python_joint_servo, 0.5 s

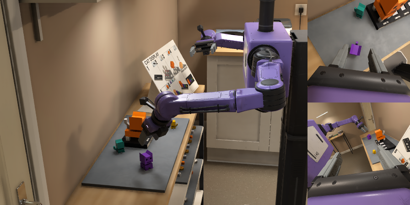R joints 133 127 45 136 125 79 -87, 326 -219 274, 15 99 -7, 97 -16 -19, 94. L joints 94 93 79 98 95 69 -67, 499 456 140, 40 -40 -82, -70 -71 0, 54. Torso joints 789. Base. Camera 260 1917 893, 13 -91 -38, -99 -13 -4
right.servo_j([2.327, 2.218, 0.785, 2.368, 2.184, 1.370, -1.512])
right.gripper.move(0.094)
left.servo_j([1.647, 1.630, 1.381, 1.712, 1.666, 1.198, -1.175])
left.gripper.move(0.054)
torso.move(0.789)
base.move(0.000, 0.000, 0.000)

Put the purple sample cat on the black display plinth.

left.servo_j([1.614, 1.571, 1.323, 1.619, 1.750, 1.157, -1.313])
